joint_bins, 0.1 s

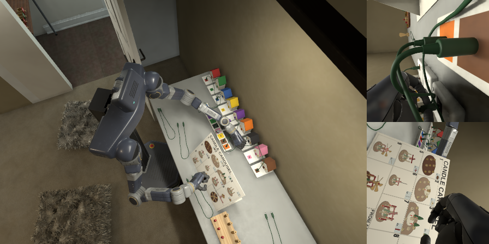R joints 71 35 -59 109 75 -78 -102, 496 -217 261, 76 7 -65, -9 100 -1, 11, tips 17 28 107, 17 66 108, 7 44 74, -10 40 66, -21 39 59. L joints 28 46 -68 42 105 -18 -129, 709 160 39, 76 15 -63, -24 97 -5, 1, tips 17 -35 106, 20 -56 108, 7 -45 63, -10 -43 56, -22 -42 51. Torso joints 616. Base. Camera 465 -510 1607, -13 43 -89, 97 22 -3

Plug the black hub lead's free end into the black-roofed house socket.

128 128 128 128 128 128 128 31 128 128 128 128 128 128 128 128 128 128 128 128 128 128 128 127 132 126 123 134 120 132 0 128 128 128 128 128 128 128 128 128 128 128 128 128 128 128 128 128 128 128
